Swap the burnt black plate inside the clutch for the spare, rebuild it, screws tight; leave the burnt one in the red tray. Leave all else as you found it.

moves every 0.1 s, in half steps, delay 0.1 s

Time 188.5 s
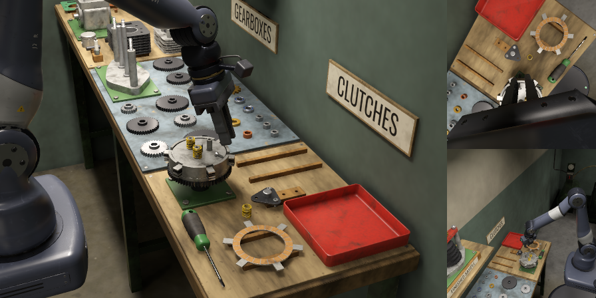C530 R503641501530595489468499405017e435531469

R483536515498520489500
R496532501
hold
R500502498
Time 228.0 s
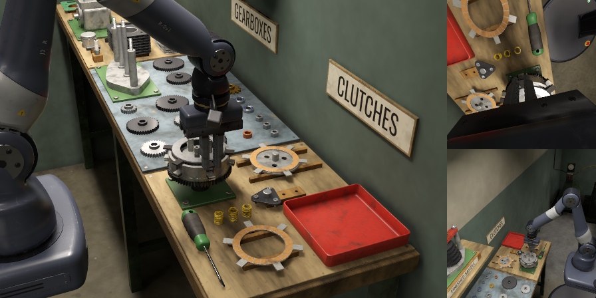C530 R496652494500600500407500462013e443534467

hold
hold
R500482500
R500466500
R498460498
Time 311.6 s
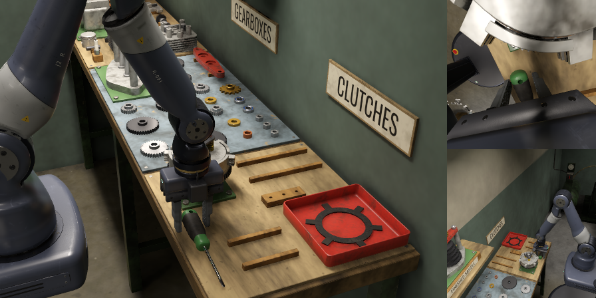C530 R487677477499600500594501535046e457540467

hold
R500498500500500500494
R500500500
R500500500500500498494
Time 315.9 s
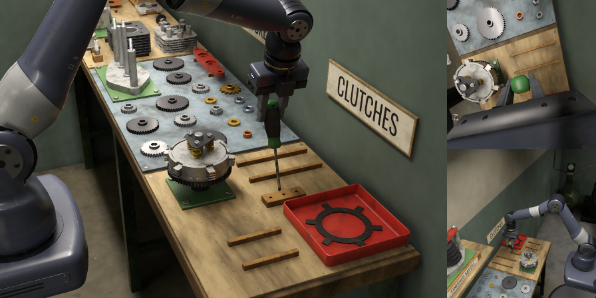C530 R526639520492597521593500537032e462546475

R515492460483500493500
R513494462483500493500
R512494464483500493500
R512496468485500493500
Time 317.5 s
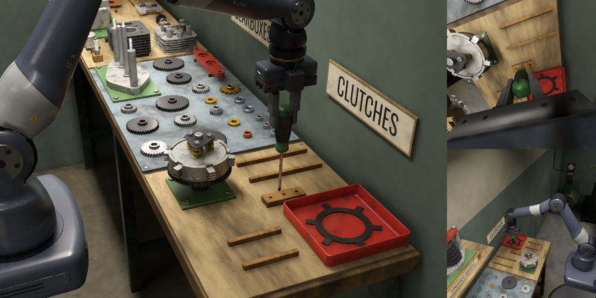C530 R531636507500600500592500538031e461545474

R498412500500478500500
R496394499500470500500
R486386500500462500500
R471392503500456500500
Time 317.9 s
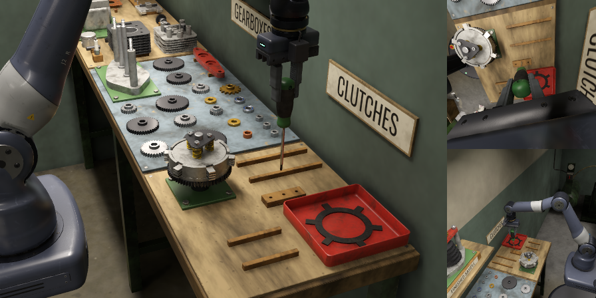C530 R531618508501600499585500552031e456541472

R442414508502444502500
R415440512502434502500
R398468513500430500500
R394490514500434500500
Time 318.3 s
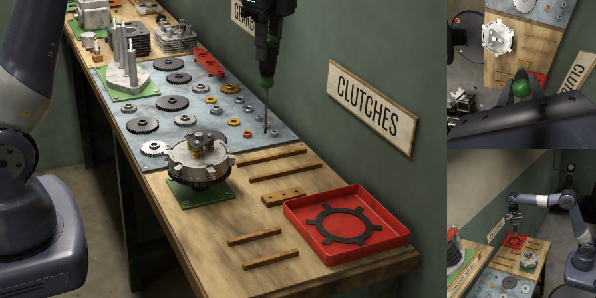C530 R519600509500600500557500583031e445535469

R402500514500442502500
R419502510500452502500
R442510506500464502500
R463518504502476502500
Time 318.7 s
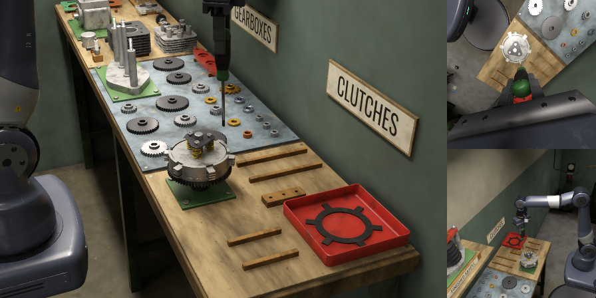C530 R500599512501600500519500598031e430529464

R484514501
R494504499500498500500
hold
hold
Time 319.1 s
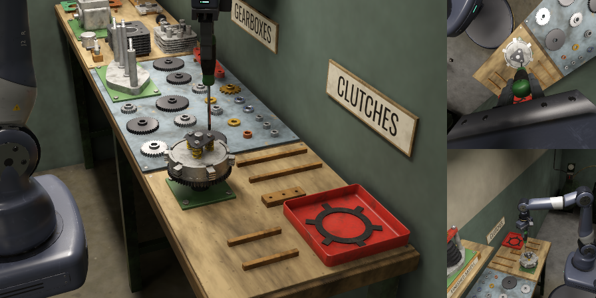C530 R493602513500600500505500600031e427528463

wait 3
R500504498
R501510496
R501514496
R498516498500508500500
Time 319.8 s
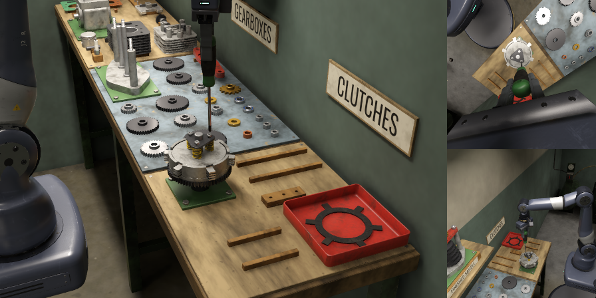C530 R493603513500600500505500600031e428528463

R500510500500548500500
R502506502500594500500
R504506503500616500500
R504506503500620498500
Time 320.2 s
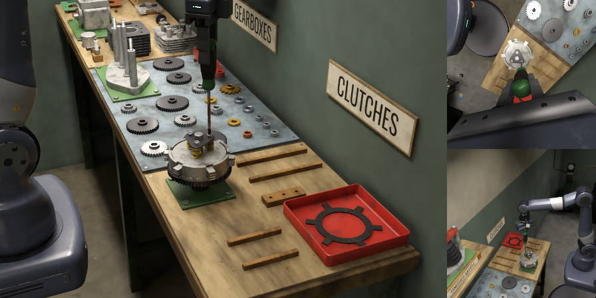C530 R493604513500600500529500596031e428528464

R504506501500618498500
R504506501500618498500
R504506499500620498500
R504508499500620498500
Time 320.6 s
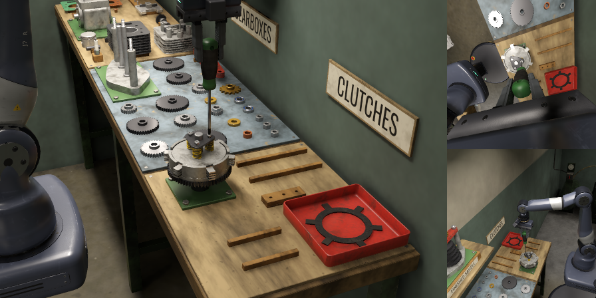C530 R494604514500600500596500527031e429529464

R505508497500618498500
R505506497500618498500
R505506497500620498500
R503506494498620498500
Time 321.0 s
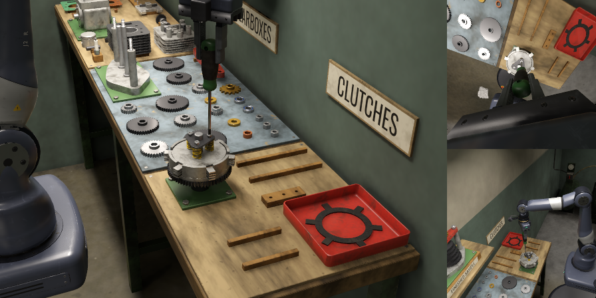C530 R495604513500600500588500452031e429529464

R503504494498620498500
R501504494500618498500
R501506494498620498500
R499506494498620498500
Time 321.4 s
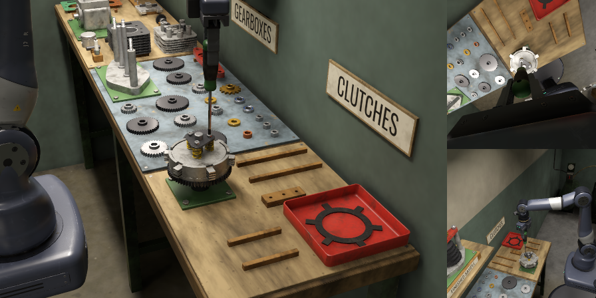C530 R495604513499600500506500400031e429529464

R499506494498618498500
R497504493498620498500
R497506495498620498500
R496506497498620498500
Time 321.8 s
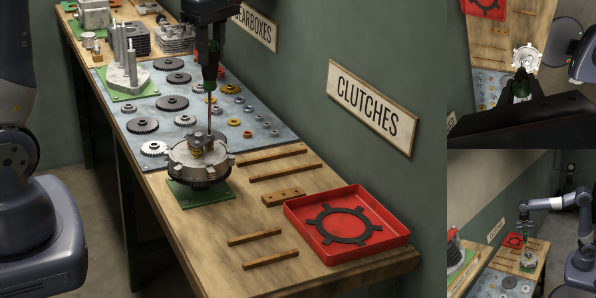C530 R495604512499600500434500425031e429529463

R496506497498618500500
R498506498498612500500
R498506498498570500500
hold
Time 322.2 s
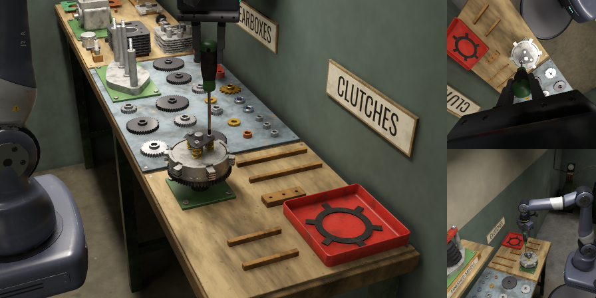C530 R494605512500600501401500513031e428528463

hold
R500504498500502500500
hold
hold
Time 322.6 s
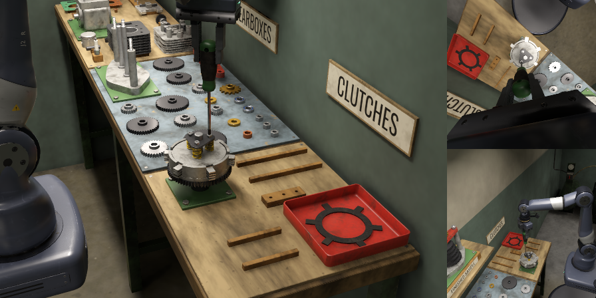C530 R494605512500600501403500524031e428528463

R500496498500492500500
R500488498500480500500
R502486498500442500500
R502492498500404500500
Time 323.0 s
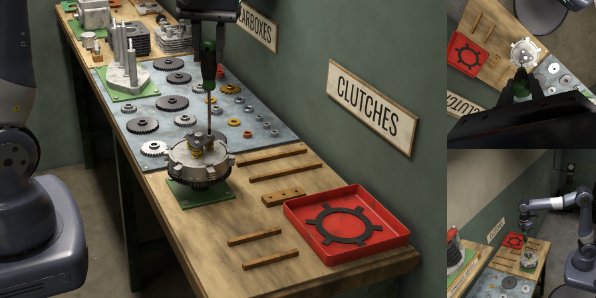C530 R494604512499600500402499520031e428528463

R502498498500388500500
R502500498502384500500
R504500499502384502500
R504500501500384502500
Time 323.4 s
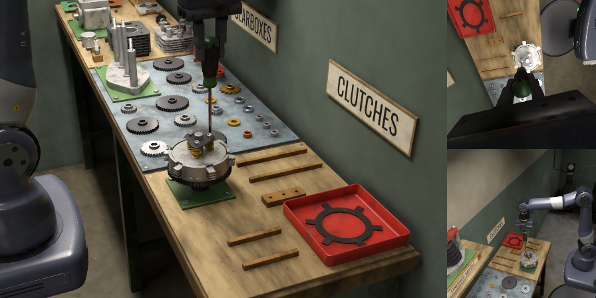C530 R494603512500600500413500451031e428528463

R502498502500384500500
R500498502502382500500
R500498502502384500500
R502500502500384500500
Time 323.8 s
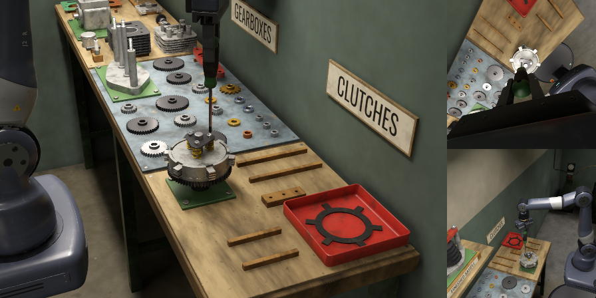C530 R495603513500600500493500400031e429529464

R500500502500384500500
R498500502500384502500
R496498501500382502500
R496498501502382500500
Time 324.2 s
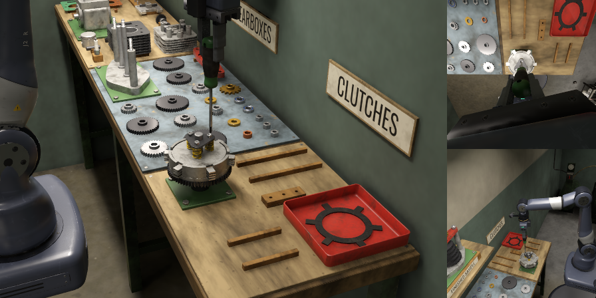C530 R495603513500600500572500431031e429529464

R496498499502384500500
R496500499500384500500
R496500499500384500500
R494498497500384502500
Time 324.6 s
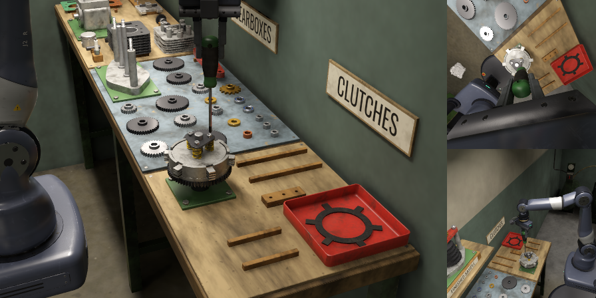C530 R494603514500600500599500512031e429529464

R495498495500382502500
R496500497502384500500
R497500495502384500500
R497498495500392500500
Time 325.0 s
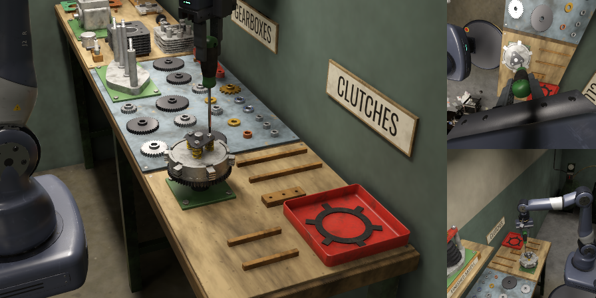C530 R494603514500600500554500584031e428529464

R499498496500432500500
R500498498500476500500
R500498498
hold
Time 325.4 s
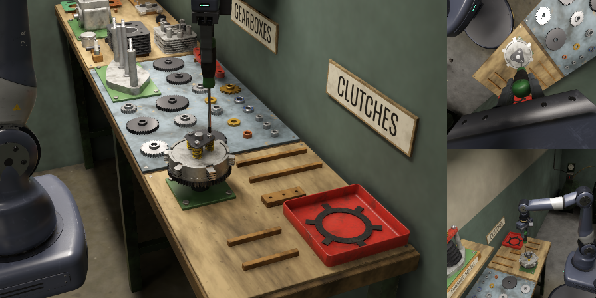C530 R493603513500600500505500600031e428528463

R498500498
R498506498500502500500
R500512498500514500500
R502508500500554500500
R502504500500594500500
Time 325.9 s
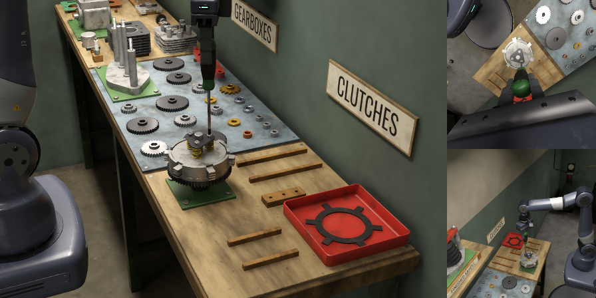C530 R493604513500600500509500600031e428528463

R502502500500614500500
R502502500500618500500
R504502501498618500500
R504504499498618500500
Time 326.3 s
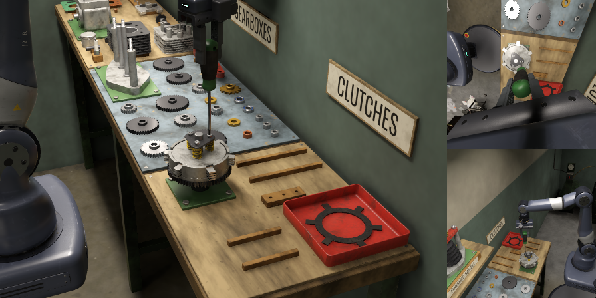C530 R494605513500600500577500564031e428529464

R502502498500618498500
R503502496500618498500
R503502496498618500500
R503502496498618500500
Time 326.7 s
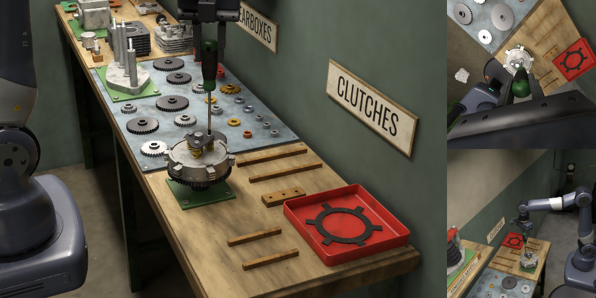C530 R494605513500600500598500480031e429529464

R503502494498620498500
R501502494500618498500
R501502494498618500500
R501502494498618500500
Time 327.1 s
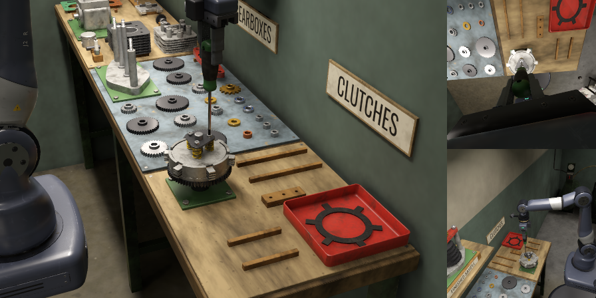C530 R495605513500600500557500418031e429529464

R499502494498618500500
R497502493498618498500
R497502495498618498500
R497502495498618500500
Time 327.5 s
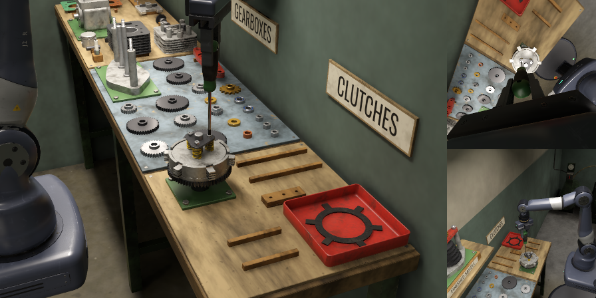C530 R495605512500600500462500408031e429529463

R499502496498618500500
R496502497498616500500
R496502497498618500500
R496502497498610500500
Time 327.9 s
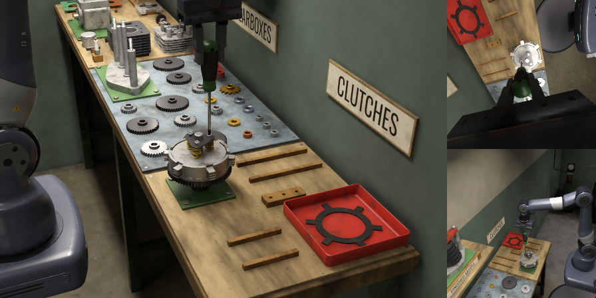C530 R494605512500600500404500471031e428529463

R498494498500562500500
R498488498500506500500
R500488498500446500500
R502494498500404500500
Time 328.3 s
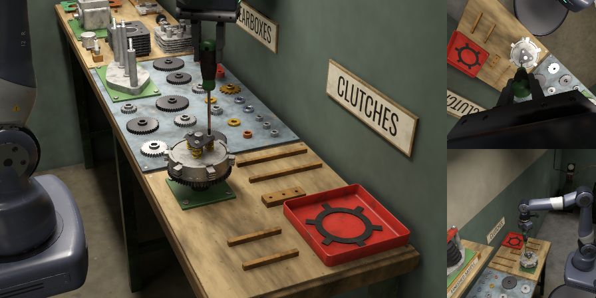C530 R494604512500600500402500517031e428528463

R504498499500388500500
R502498498502384502500
R502498498502382502500
R502500498502384500500
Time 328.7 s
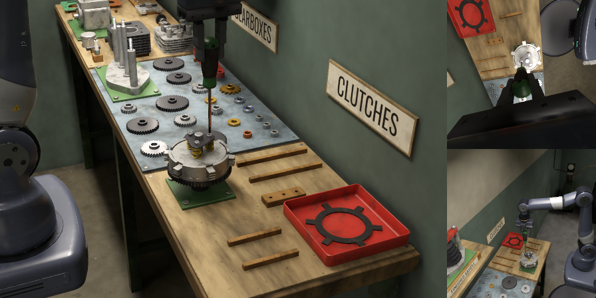C530 R494603512500600500419500442031e428528463

R502500500502384500500
R502500502500382500500
R500500502500384500500
R500498502500384502500
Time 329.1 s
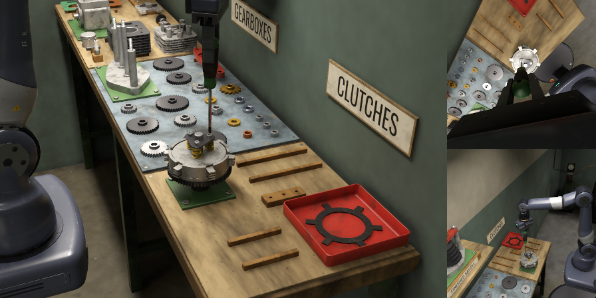C530 R495603512500600500493500400031e429529463

R500498502502384502500
R500500502502384500500
R498500500502382500500
R496498499500382500500
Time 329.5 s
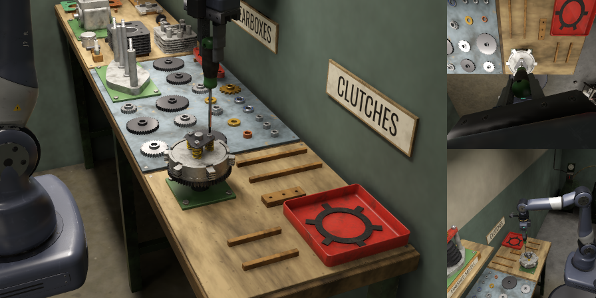C530 R495603513499600500564501423031e429529464

R496498499500384500500
R496498499500384500500
R496500499502384502500
R496500499502384502500
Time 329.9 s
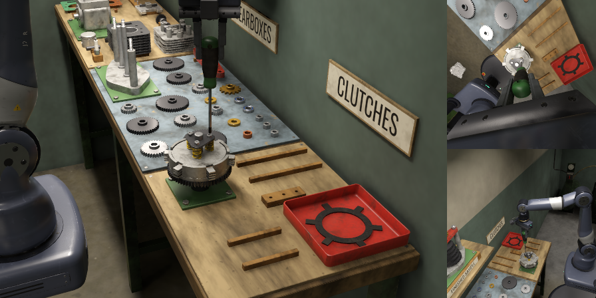C530 R494603513500600500600500501031e429529464

R496498497502382500500
R496498497502382500500
R497498495500384500500
R497500495500390500500
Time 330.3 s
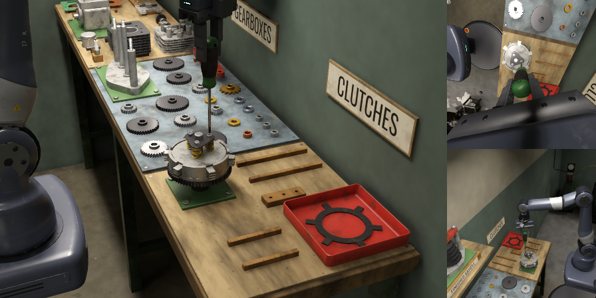C530 R494603513500600500554500584031e428529464

R497506495502432500500
R498512498500486500500
R502508500500546500500
R502502500500594500500
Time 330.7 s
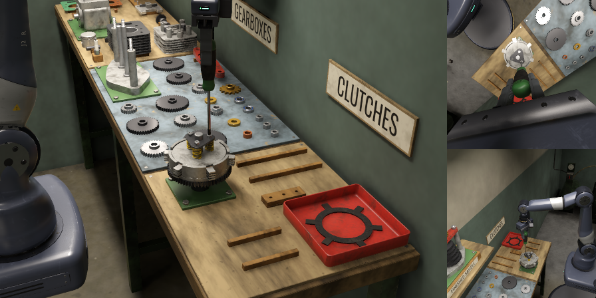C530 R493605513500600500507500600031e428528463

R502502500500614500500
R502502500498620500500
R504502501498620500500
R504502501498620498500
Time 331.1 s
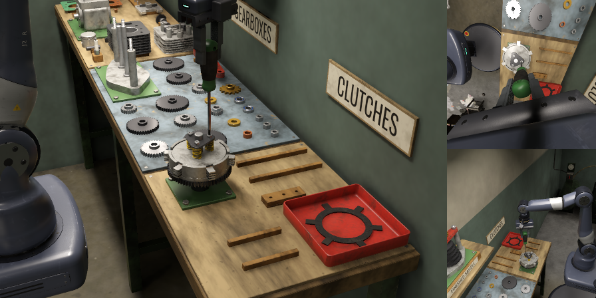C530 R494605513500600500567500574031e428529464

R504502499498622498500
R505502497500618498500
R503502496500620498500
R503502496498620498500
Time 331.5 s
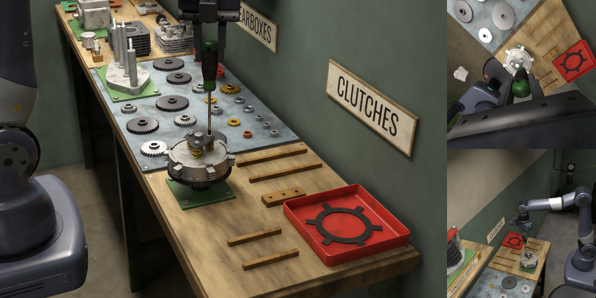C530 R494605514500600500599501484031e429529464

R503502496498622500500
R503502494500622500500
R501502494500620498500
R499502494498620498500
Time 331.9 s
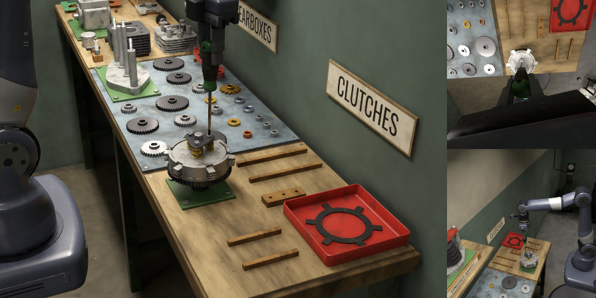C530 R495605513499600500558500419031e429529464

R499502494498620500500
R499502494498620500500
R499502496498622500500
R497502495498620500500
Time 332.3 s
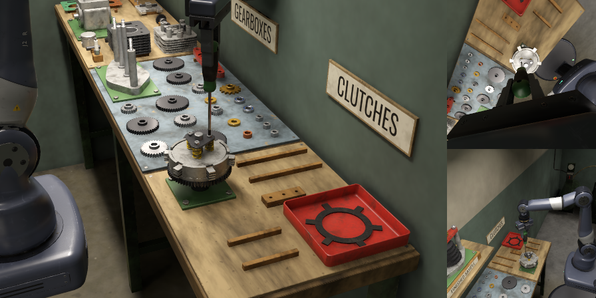C530 R495605512500600500473500404031e429529464

R497502495498620500500
R496502497498622500500
R496502497498620500500
R496502499498612500500
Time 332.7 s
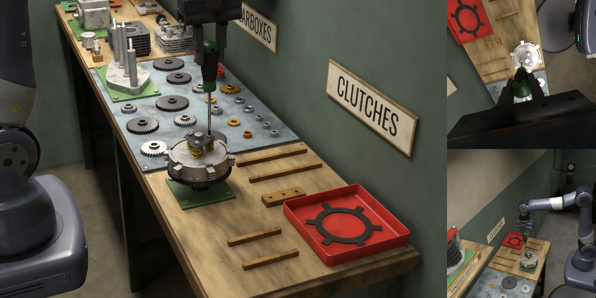C530 R494605512500600500404500471031e428529463

R496502497500570500500
R498502498500528500500
hold
hold
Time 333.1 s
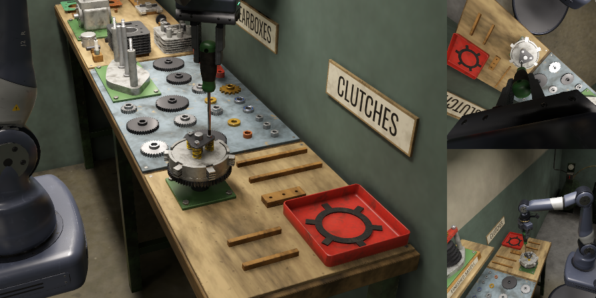C530 R494605512500600501403500524031e428528463

R500494498500494500500
R500488498500480500500
R500488498500442500500
R502494498500404500500
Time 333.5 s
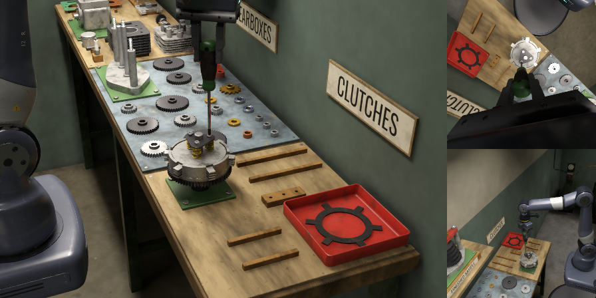C530 R494604512500600500401500517031e428528463

R504498499502388500500
R504498499502384502500
R502498498500384502500
R502500500500384500500
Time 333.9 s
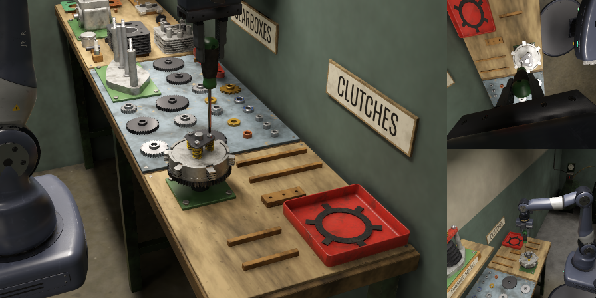C530 R495603512500600500419500442031e428528463

R502500500502384500500
R500500500502384502500
R500498502500384502500
R500498502500382500500
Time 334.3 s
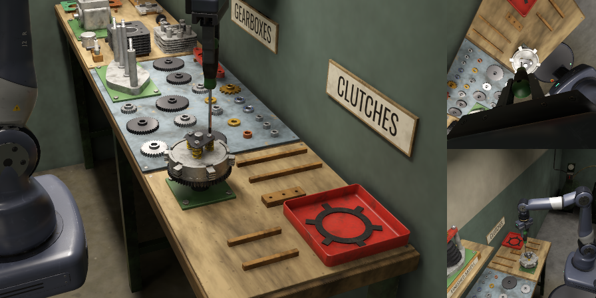C530 R495603512500600500481500402031e429529464

R500500502502382500500
R498500502502382500500
R498500502500384500500
R498498500500384500500
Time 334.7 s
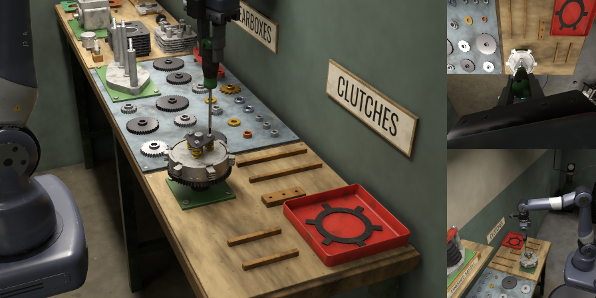C530 R495604513500600500572500431031e429529464

R496498499502384502500
R496498499502382502500
R496498499500382500500
R496498497500382500500
